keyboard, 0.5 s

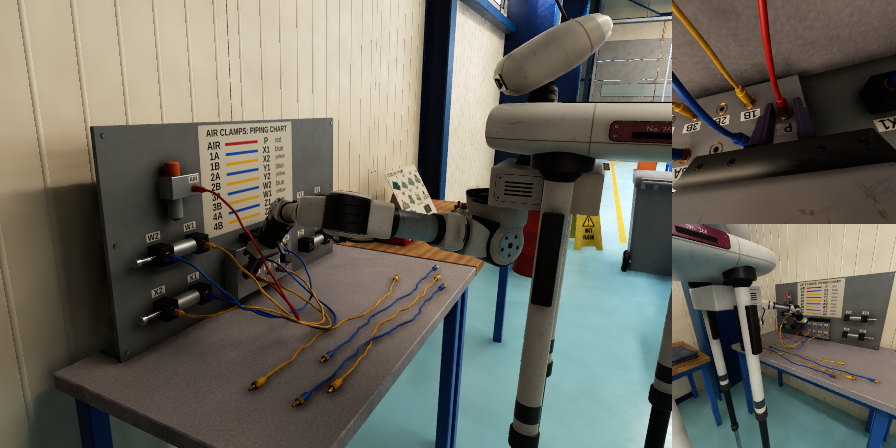R -244 470 1283, -46 86 24, -48 -2 -88, 26. Base. Camera 1443, 0 24 97, 100 -1 0

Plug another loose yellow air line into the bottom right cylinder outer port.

> d27 r48 w3 e5 l1
